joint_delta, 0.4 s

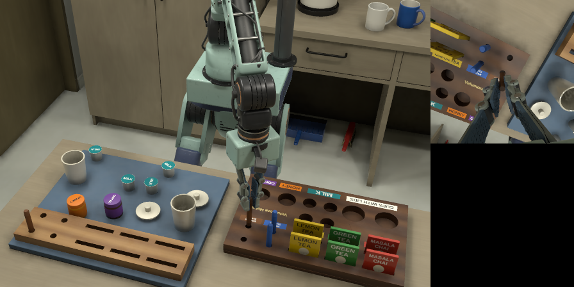R joints -10 30 15 100 -9 51 -11, 496 182 115, 0 1 -100, 64 -77 0, 11. Torso joints 338. Base. Camera 1372 365 965, -76 -23 -61, -29 96 0

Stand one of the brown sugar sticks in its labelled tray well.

R500506498503498491500497
